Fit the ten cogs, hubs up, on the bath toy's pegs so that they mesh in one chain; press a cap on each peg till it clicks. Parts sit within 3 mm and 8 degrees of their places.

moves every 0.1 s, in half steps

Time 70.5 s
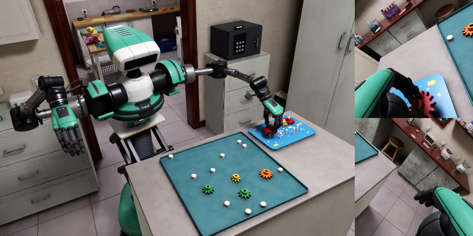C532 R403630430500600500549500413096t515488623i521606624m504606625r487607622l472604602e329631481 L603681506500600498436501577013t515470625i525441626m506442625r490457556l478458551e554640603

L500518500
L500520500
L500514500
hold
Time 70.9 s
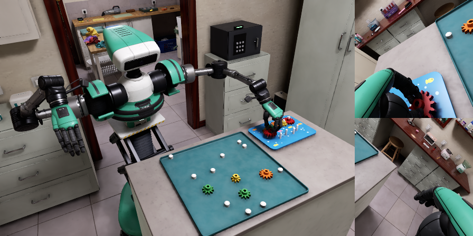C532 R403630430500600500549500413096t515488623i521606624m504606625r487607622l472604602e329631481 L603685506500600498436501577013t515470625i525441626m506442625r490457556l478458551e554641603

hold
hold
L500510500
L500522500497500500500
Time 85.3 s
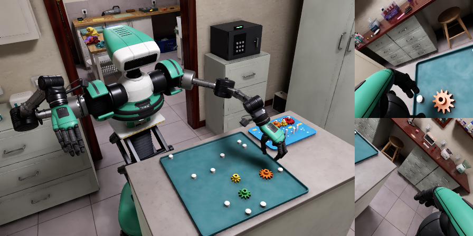C532 R403630430500600500549500413096t515488623i521606624m504606625r487607622l472604602e329631481 L584678449500600501425499567036t515479625i524428625m506428626r490460566l478461559e553646550

L469542451498494499500
L482542470498496499500
L493532485
L496522495
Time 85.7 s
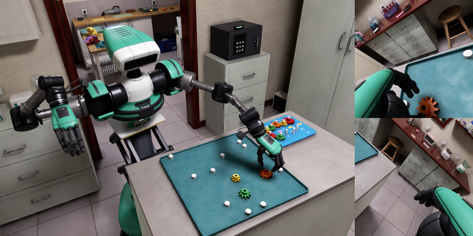C532 R403630430500600500549500413096t515488623i521606624m504606625r487607622l472604602e329631481 L580686443500600500424500564036t515479625i524428625m506428626r490460566l478461559e549648543

L498512499
hold
hold
hold
L500516503t500494499i500505500m500506499
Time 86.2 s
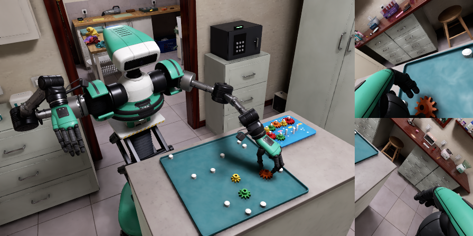C532 R403630430500600500549500413096t515488623i521606624m504606625r487607622l472604602e329631481 L580687443500600500424500565036t515479625i524428625m506428626r490460566l478461559e549649543

L499530504e503506507
L499530504t500495500i500505500m500506500
L499516502t500497500i500505500m500505500
L499508502t500497500i500505500m500505500
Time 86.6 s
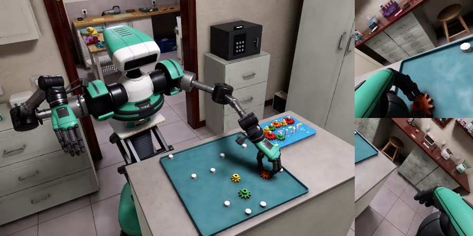C532 R403630430500600500549500413096t515488623i521606624m504606625r487607622l472604602e329631481 L580692443500600500424500565024t515473624i524433625m506434625r490460566l478461559e549651544

Lt500496500i500505500m500505500
Lt500496500i500505500m500505500
Lt500496500i500505500m500505500
L500500500t500501500i499505500m500500499
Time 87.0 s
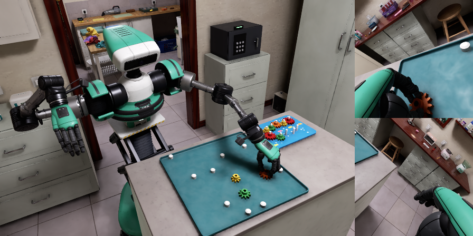C532 R403630430500600500549500413096t515488623i521606624m504606625r487607622l472604602e329631481 L580693444500600500424500565016t515470625i524439626m507440626r490460566l478461559e549651544

Lt500496499i499501499m500502499
Lt501491497i499502498m500504498r500500497l501499498
Lt501492498i500501499m500503499
L500498500i500503499r500500497l501500497
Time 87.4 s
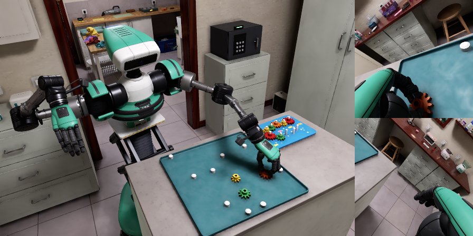C532 R403630430500600500549500413096t515488623i521606624m504606625r487607622l472604602e329631481 L580693444500600500424500565014t515469624i524440625m507441625r490460564l479461558e549651544

L500494500t500494499r500500497l500500498
L502486501r500500497l500500498
L502470504
L506454512t500493498r500499498l500499498
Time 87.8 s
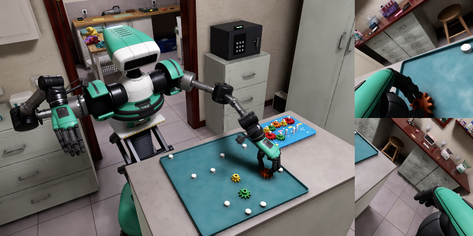C532 R403630430500600500549500413096t515488623i521606624m504606625r487607622l472604602e329631481 L580690444500600500424500565014t516469624i524440625m507441625r490460561l479460555e550650545

L520442531500502500500i499503499m499503499r500499498
L535436551500504500500l500499498
L553446577500506500500i499504499m500504499r500499498
L563462594502508501500
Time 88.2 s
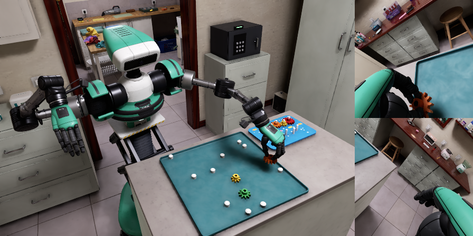C532 R403630430500600500549500413096t515488623i521606624m504606625r487607622l472604602e329631481 L585679451501600500425501566014t516469624i524440625m506440625r490459559l479459553e554646553

L571480604502508501500t500492498l500500499e526488592
L573492605499508502500r499499499l500499499
L573500608499508502500l500499499
L571500607502508501500r500499499
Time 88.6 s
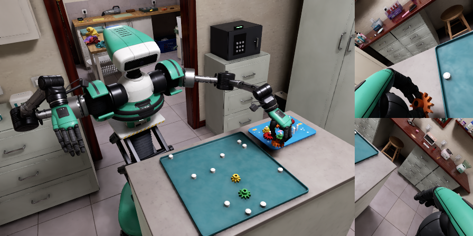C532 R403630430500600500549500413096t515488623i521606624m504606625r487607622l472604602e329631481 L602676476500600499429500571013t516469624i524440625m507441626r490458557l478458552e558645572

L571500604502508501500
L570500601500508500500
L563504594500508500500
L554506580500506500500
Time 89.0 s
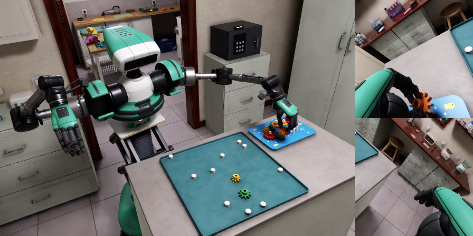C532 R403630430500600500549500413096t515488623i521606624m504606625r487607622l472604602e329631481 L615676494500600500433500574013t516469624i524440625m507441626r490457557l478458552e558643587

L544510563500504500500
L533514548
L521514529500502500500
L510514517
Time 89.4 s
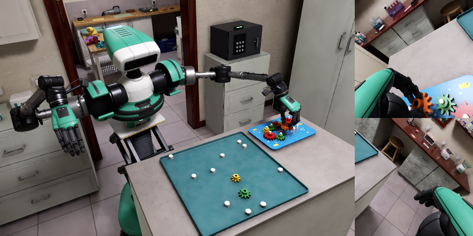C532 R403630430500600500549500413096t515488623i521606624m504606625r487607622l472604602e329631481 L623678507500600500435500576013t516469624i524440625m507441626r490457557l478458552e557643592

L504508505
hold
hold
hold
hold
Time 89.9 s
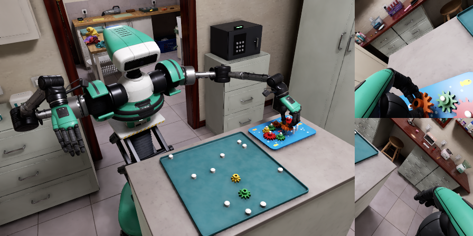C532 R403630430500600500549500413096t515488623i521606624m504606625r487607622l472604602e329631481 L624680508500600500436500576013t516469624i524440625m507441626r490457557l478458552e557643592

L497504500501508496500
L496508502500516493500t499492498m499505498r499499499l500500499
L498512503
L500514503e499494504
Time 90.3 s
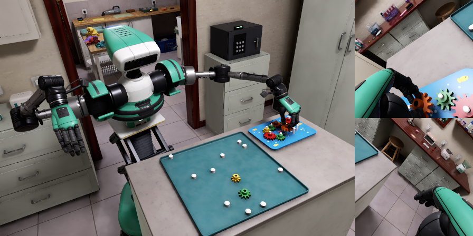C532 R403630430500600500549500413096t515488623i521606624m504606625r487607622l472604602e329631481 L624681508503600500441502581013t515469624i524440625m506441626r490457556l478458551e557643594

L500520500
L502520501
L500516500
L500504500
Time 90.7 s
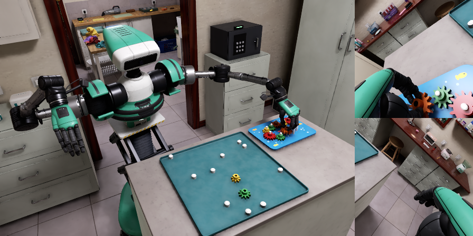C532 R403630430500600500549500413096t515488623i521606624m504606625r487607622l472604602e329631481 L624685508503600500441502581013t515469624i524440625m506441626r489457556l478458551e556643594

hold
hold
L500510500500502500500
L500522500
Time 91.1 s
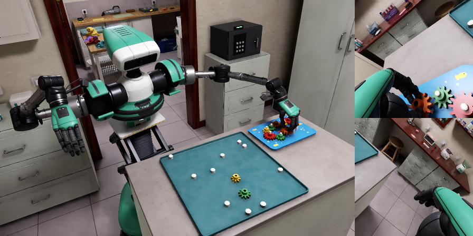C532 R403630430500600500549500413096t515488623i521606624m504606625r487607622l472604602e329631481 L624686508503600499442502581013t515469624i524440625m506441626r489457556l478458551e556643594

L498524499
L500516500
L500510500
L499508502
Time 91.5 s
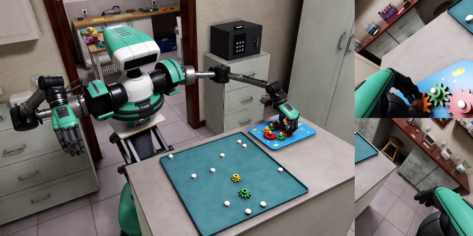C532 R403630430500600500549500413096t515488623i521606624m504606625r487607622l472604602e329631481 L624690508503600500442502581013t515469624i524440625m506441626r489457556l478458551e556644594

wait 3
Lt500496499i500502500m500502499
Lt500501500i500501500m500501500
L500498500i500499500m500499500
Lt500501500i500498500m500498500
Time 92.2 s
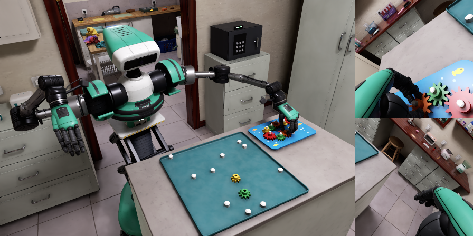C532 R403630430500600500549500413096t515488623i521606624m504606625r487607622l472604602e329631481 L623690508503600500442502581016t515470624i524439625m506440626r489457556l478458551e556644594

Lt500502500i500497500m500497500
Lt500503500i500497500m500497500
Lt500508500i500491500m500490500r500502503l501501503
Li500491500m500490500r500501503l500501503
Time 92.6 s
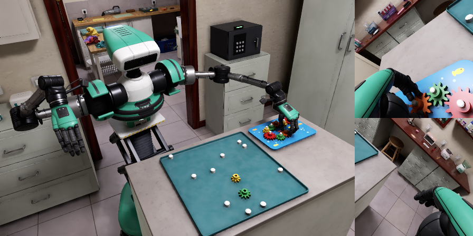C532 R403630430500600500549500413096t515488623i521606624m504606625r487607622l472604602e329631481 L623690508503600500442502581029t515476624i524432625m506432626r490458558l478459552e556644594

L500500500r500502506l501502506
Lr500501504l500501503
Ll500500503
Lr500500502l500500502
L500498500i499500500
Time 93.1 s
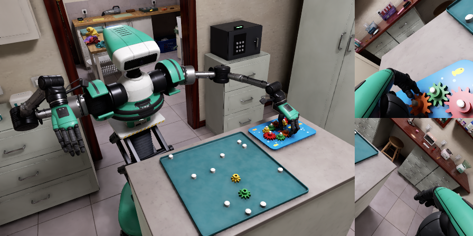C532 R403630430500600500549500413096t515488623i521606624m504606625r487607622l472604602e329631481 L624690508503600500442502581036t515479624i524428625m506428626r490459563l478460558e556644594

L500494500r500500502
L500482500r500500502l501500501
L500468500
L490456493501502498500
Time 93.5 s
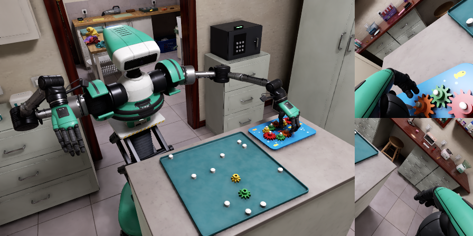C532 R403630430500600500549500413096t515488623i521606624m504606625r487607622l472604602e329631481 L624687508503600499442502581036t515479624i523428625m506428626r490459565l478460559e556644594

L475448480500504500500r500501501l500501501
L452448457500506500500
L429460435500508500500
L410474419502512501500
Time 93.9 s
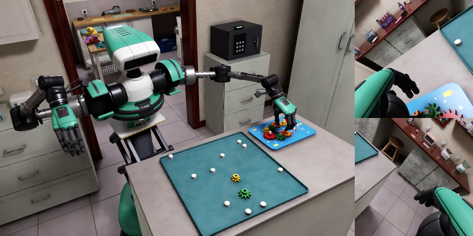C532 R403630430500600500549500413096t515488623i521606624m504606625r487607622l472604602e329631481 L612676498503600499446502584036t515479624i523428625m506428626r490460566l478461560e557643592

L403488412500514503500
L400496410500514503500e506508453
L400500410500512500500e505506452
L400498410500512500500e503508441
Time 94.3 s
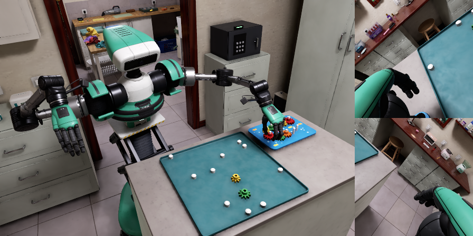C532 R403630430500600500549500413096t515488623i521606624m504606625r487607622l472604602e329631481 L591675479503600500454502589036t515479624i523428625m506428626r490460566l478461560e558644582

L400498410499514502500e500510434
L399500411500514503500
L400500410502512501500
L401500411500512500500
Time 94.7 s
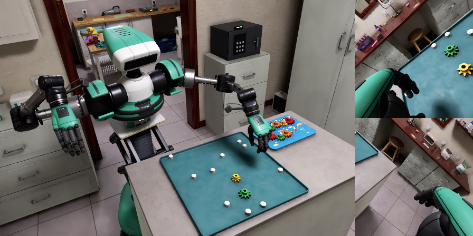C532 R403630430500600500549500413096t515488623i521606624m504606625r487607622l472604602e329631481 L570675460501600500463500593036t515479624i523428625m506428626r490460566l478461560e557647567

L401502411499514502500
L408508418499512502500e478504423
L419522428500510500500e477504435
L439536444500508500500
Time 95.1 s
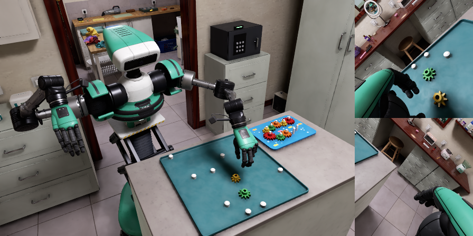C532 R403630430500600500549500413096t515488623i521606624m504606625r487607622l472604602e329631481 L554678445501600500470500595036t515479624i523428625m506427626r490460566l478461560e553648551

L458546463499506502500
L478542479
L491532491
L497516498
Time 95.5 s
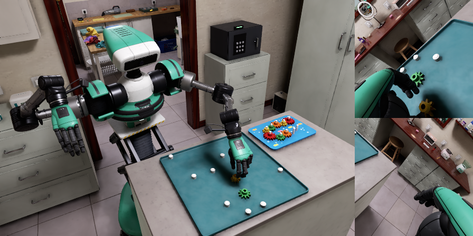C532 R403630430500600500549500413096t515488623i521606624m504606625r487607622l472604602e329631481 L548686439500600500472500596036t515479624i523428625m506427626r490460566l478461560e550651546

hold
L499502502
hold
L502500501
hold
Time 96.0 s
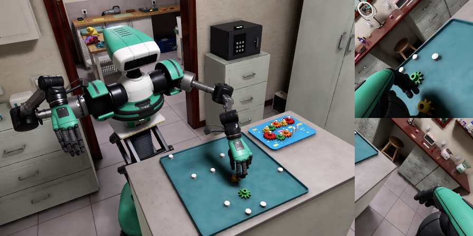C532 R403630430500600500549500413096t515488623i521606624m504606625r487607622l472604602e329631481 L547687439500600500472500596036t515479624i523428625m506427626r490460566l478461560e550652546

L500502500t500497500i500503500m501504500
L500514500t500495500i500505500m501506500
L500528503i500505500m500506500
L500528503t500496500i500505500m500506500
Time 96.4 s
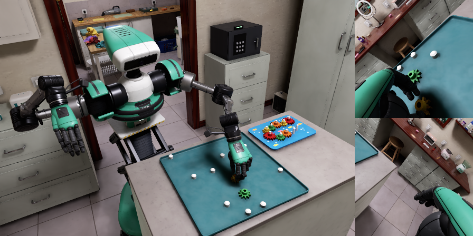C532 R403630430500600500549500413096t515488623i521606624m504606625r487607622l472604602e329631481 L547691440500600500472500596026t515474624i523433626m506434626r490460566l478461560e550653547

L500518500t500496500i500505500m500506500
Lt500496500i500505500m500506499
Lt500496500i500506500m500506499
Lt500496500i500506500m500506500
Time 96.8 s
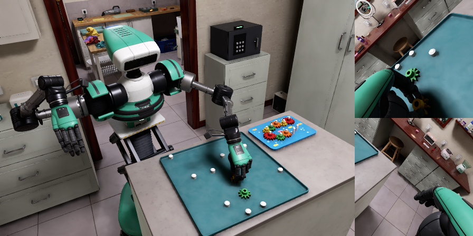C532 R403630430500600500549500413096t515488623i521606624m504606625r487607622l472604602e329631481 L547692439500600500472500596016t515471625i523440626m507440626r490460566l478461560e550654547

Lt500501500i500506500m499500500
Lt500498499i500501499m500502499
Lt500492498i500502499m500503498r500500499l501500499
Lt501490498r500500497l501500497
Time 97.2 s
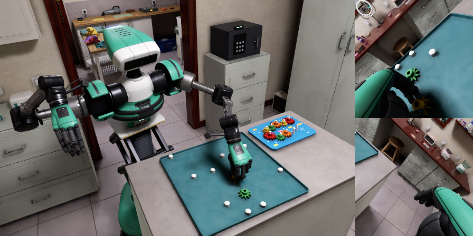C532 R403630430500600500549500413096t515488623i521606624m504606625r487607622l472604602e329631481 L547692439500600500472500596015t515471624i524442625m506441625r490460566l478461559e550654547

Lt501492498
Li499503499m500504499r500500497l501500497
L502494501i499504498m500505498r500500497
L502486501l500499498
